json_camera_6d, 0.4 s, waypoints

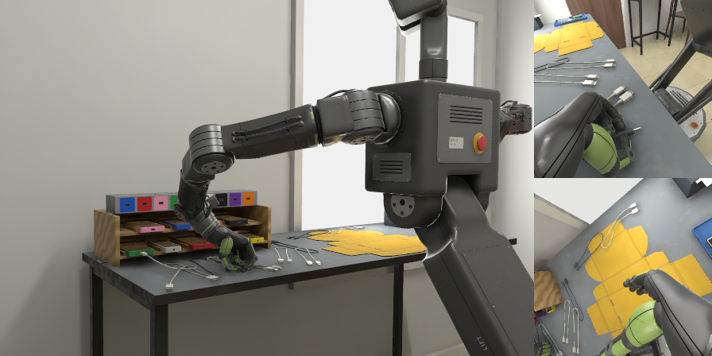R 461 -46 1801, -72 44 -54, -5 74 67, 96, tips 15 -12 123, 21 106 124, 4 106 125, -13 107 122, -28 104 102. L -63 246 1328, 23 91 -35, -85 1 -53, 1, tips 18 -33 106, 19 -54 108, 6 -43 74, -10 -40 66, -21 -39 59. Base. Camera 303, 1 -100 -5
{"right": {"position": [0.461, -0.046, 1.801], "rotation": [-0.690, -0.515, 0.509, -0.053, 0.737, 0.674], "gripper": 0.096, "thumb": [0.015, -0.012, 0.123], "index": [0.021, 0.106, 0.124], "middle": [0.004, 0.106, 0.125], "ring": [-0.013, 0.107, 0.122], "little": [-0.028, 0.104, 0.102]}, "left": {"position": [-0.063, 0.246, 1.328], "rotation": [0.481, -0.417, -0.771, -0.845, 0.013, -0.534], "gripper": 0.001, "thumb": [0.018, -0.033, 0.106], "index": [0.019, -0.054, 0.108], "middle": [0.006, -0.043, 0.074], "ring": [-0.010, -0.040, 0.066], "little": [-0.021, -0.039, 0.059]}, "base": [0.000, 0.000, 0.000]}

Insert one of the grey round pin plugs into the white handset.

{"right": {"position": [0.461, -0.047, 1.800], "rotation": [-0.690, -0.515, 0.509, -0.052, 0.736, 0.675], "gripper": 0.096, "thumb": [0.015, -0.012, 0.123], "index": [0.021, 0.106, 0.124], "middle": [0.004, 0.106, 0.125], "ring": [-0.013, 0.107, 0.122], "little": [-0.028, 0.104, 0.102]}, "left": {"position": [-0.063, 0.248, 1.327], "rotation": [0.482, -0.420, -0.769, -0.846, 0.007, -0.533], "gripper": 0.000, "thumb": [0.018, -0.043, 0.101], "index": [0.020, -0.046, 0.102], "middle": [0.006, -0.043, 0.072], "ring": [-0.010, -0.040, 0.064], "little": [-0.021, -0.039, 0.057]}, "base": [0.000, 0.000, 0.000]}
